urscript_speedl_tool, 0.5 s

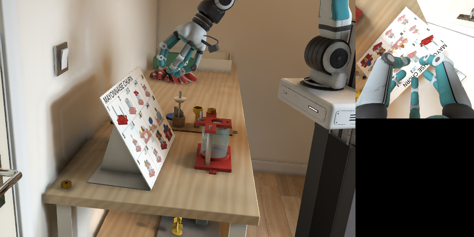R -11 257 1169, -55 82 -17, -83 -50 27, 42, tips 0 -29 146, 27 -9 147, 16 23 146, -17 24 147, -27 -9 146. Base. Camera 1433, 2 34 94, 100 -5 0

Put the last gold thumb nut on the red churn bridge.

speedl(in_tool([0.101, 0.075, 0.010, -0.15, 0.13, -0.21]), a=5)
rq_move(188)
set_thumb([0.000, 0.000, 0.000])
set_index([0.000, 0.000, 0.000])
set_middle([0.000, 0.000, 0.000])
set_ring([0.000, 0.000, 0.000])
set_little([0.000, 0.000, 0.000])
set_base([0.000, 0.000, 0.000])
